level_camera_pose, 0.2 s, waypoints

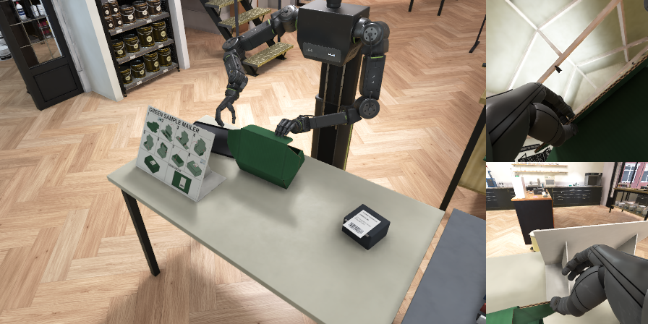R -102 788 1274, 22 77 -60, -94 0 -34, 35, tips 13 15 104, 18 63 105, 4 63 105, -11 64 102, -23 66 91. L 108 807 1191, -57 25 -78, 15 97 20, 3, tips 13 -32 103, 18 -47 105, 4 -48 105, -11 -46 103, -23 -51 92. Base. Camera 1023, -3 62 78, 100 5 0
R474697568522577440406500466035t500500500i500500500m500500500r500500500l500500500 L527702548443525422515597520003t500500500i500500500m500500500r500500500l500500500 B500500500

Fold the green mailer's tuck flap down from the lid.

R474697568522577441406500465035i500499500 L526703547441522422513598517004t500501500i500498500r500497500l500497500
